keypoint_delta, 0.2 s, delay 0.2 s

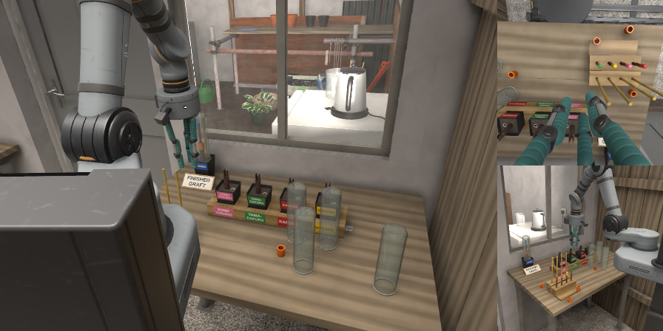R -185 440 835, 0 100 1, -91 1 -42, 26. Base. Camera 723, -3 48 87, 100 5 0

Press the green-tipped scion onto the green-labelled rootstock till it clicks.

R439529480488500513509499484 B500500500
